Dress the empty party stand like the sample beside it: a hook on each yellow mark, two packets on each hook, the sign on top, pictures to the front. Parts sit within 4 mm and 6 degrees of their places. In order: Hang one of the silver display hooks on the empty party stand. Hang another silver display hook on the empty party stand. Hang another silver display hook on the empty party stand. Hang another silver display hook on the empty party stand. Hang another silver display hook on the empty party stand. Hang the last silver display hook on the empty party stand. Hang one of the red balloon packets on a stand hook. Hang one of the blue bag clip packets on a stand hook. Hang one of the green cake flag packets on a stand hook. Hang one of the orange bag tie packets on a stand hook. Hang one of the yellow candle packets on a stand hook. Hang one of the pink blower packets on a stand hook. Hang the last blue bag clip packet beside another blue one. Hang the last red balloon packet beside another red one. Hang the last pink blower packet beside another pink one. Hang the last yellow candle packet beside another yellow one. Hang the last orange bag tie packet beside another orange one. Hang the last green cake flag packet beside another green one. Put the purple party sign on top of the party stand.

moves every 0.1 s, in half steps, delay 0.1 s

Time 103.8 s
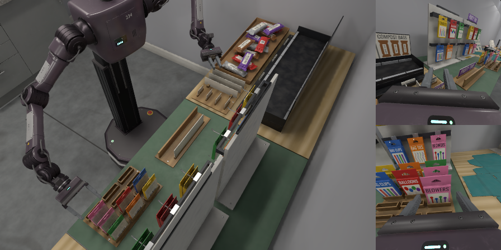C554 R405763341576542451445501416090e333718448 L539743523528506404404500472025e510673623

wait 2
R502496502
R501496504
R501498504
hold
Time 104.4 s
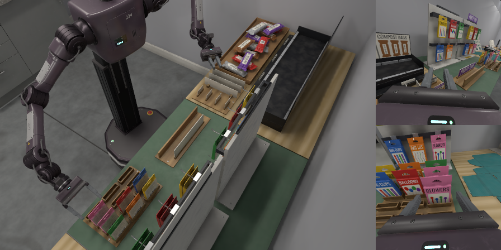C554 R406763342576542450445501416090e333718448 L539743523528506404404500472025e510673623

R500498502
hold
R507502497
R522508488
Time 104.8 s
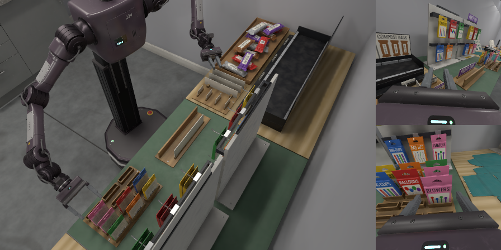C554 R406764342576542450445501416090e333718448 L539743523528505404404500472025e510673623

R532512481
R530512481
R522510488
R513504494
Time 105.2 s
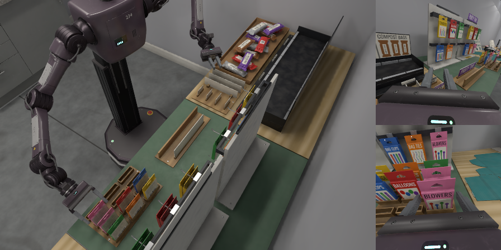C554 R412767337576542451445501416090e339719444 L539743523528506404404500472025e510673623

R504500499498500502484
hold
R500498502500500500500
hold
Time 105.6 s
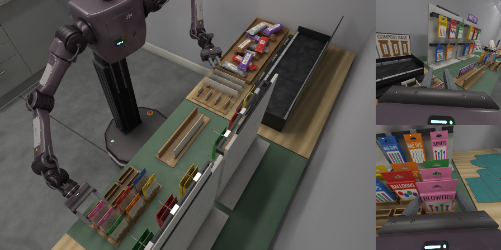C554 R413767337576542450445500416078e341719442 L539743523528505404404500472025e510673623

hold
hold
R500496502500500500497
R500488502
R500474502
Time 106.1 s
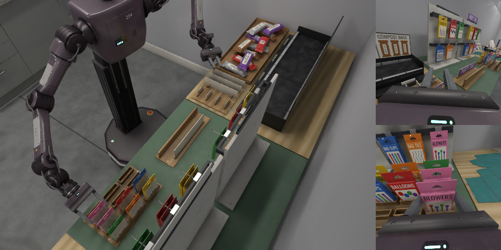C554 R414767337576542450445500416076e341719442 L539743523528506404404500472025e510673623

R499460504
R506446513e486498510
R523434534
R541426554
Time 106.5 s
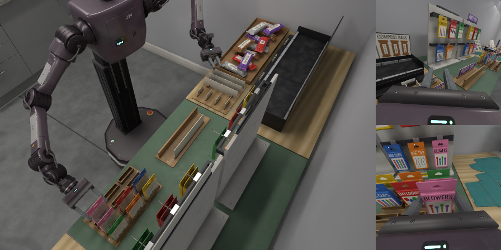C554 R415757339576542450445500416076e338717443 L539743523528506404404500472025e510673623

R555422570
R566422578e489514527
R572426579e501516516
R578432578
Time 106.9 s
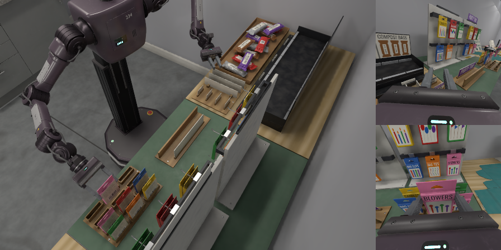C554 R428740354575543450445500417076e333719450 L539743523528505404404500472025e510673623

R584440577
R591448572
R598458570e541512475
R605476563e558520471
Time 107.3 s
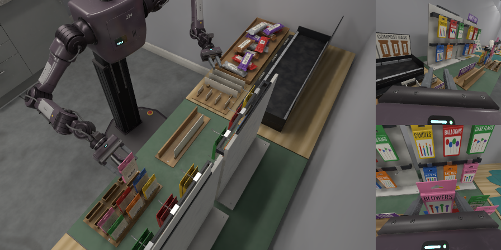C554 R448728370575542450445500417076e336721449 L539743523528505404404500472025e510673623

R613494552e572526472
R615512542e583530478
R616528534e590534487
R615542528e592532496
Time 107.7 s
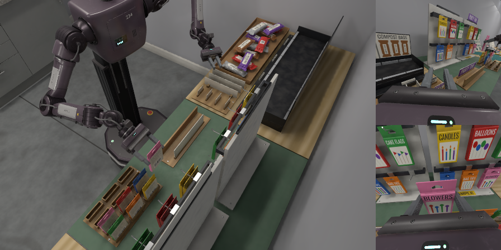C554 R473728381576543450445500417076e351726443 L539743523528505404404500472025e510673623

R612550523e589526501
R610554521e591520503
R608556521e592514506
R600550521e588508509
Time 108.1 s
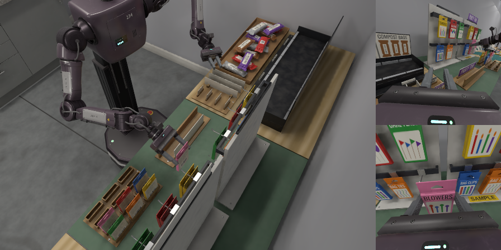C554 R499739386576543450445500416076e371732443 L539743523528505404404500472025e510672623

R584540520
R562530515
R539518507
R518510501
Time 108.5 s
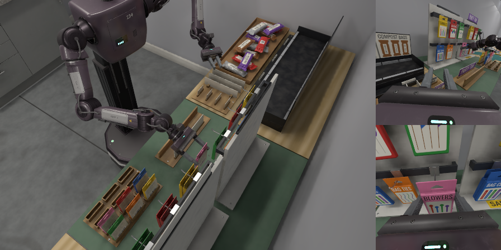C554 R516747390576543450445500416076e388733444 L540743523528505404404500472025e510672623

hold
hold
R496498499
hold
hold
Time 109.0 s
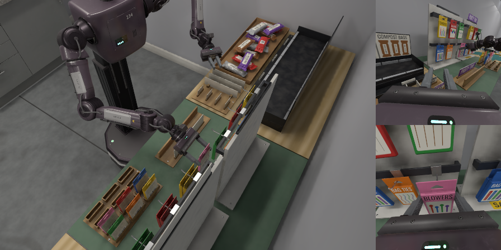C554 R519748391576542450445500416076e390732444 L539743523528505404404500472025e510672623

hold
R494498497
hold
hold
hold
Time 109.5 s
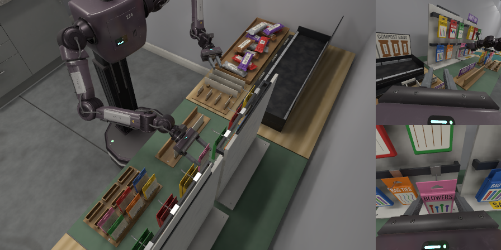C554 R519748390576542450445500416076e390732444 L539743523528505404404500472025e510672623

R507504497
R515508493
R518510491
R516514491
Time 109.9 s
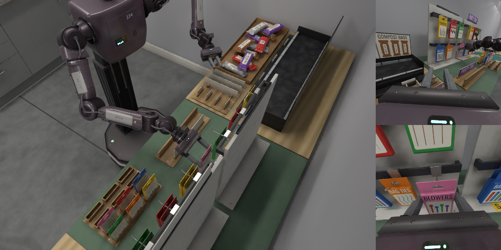C554 R521750389576542450445500416076e392732444 L539743523528505404404500472025e510672623

R516516489
R517512487
R523508484
R528502478
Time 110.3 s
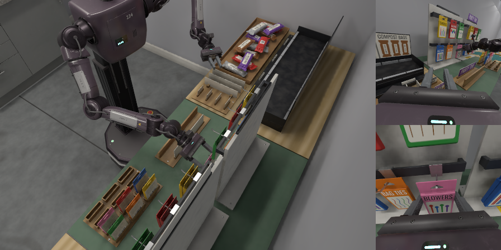C554 R526753386576542450445500416076e397730444 L539743523528505404404500472025e510672623

R525502482
R516502489
R507500495
hold
